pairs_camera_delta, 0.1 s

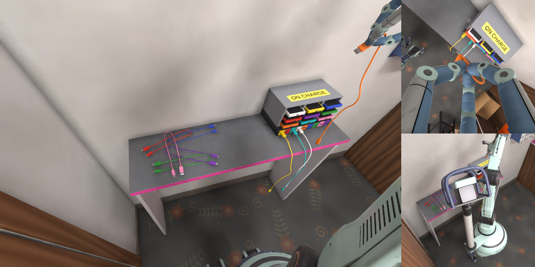R 399 -217 412, -13 33 93, 87 -41 27, 1, tips 0 -11 146, 5 4 145, -6 4 145. Base. Head -15 50. Camera 1524, 0 -64 -77

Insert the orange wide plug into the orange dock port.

position x=+59 y=+11 z=-1 rotation rx=+5.0 ry=+4.3 rz=+12.1 grip=-1 thumb thumb_x=+0 thumb_y=+18 thumb_z=-10 index index_x=-9 index_y=-14 index_z=-10 middle middle_x=+7 middle_y=-11 middle_z=-6
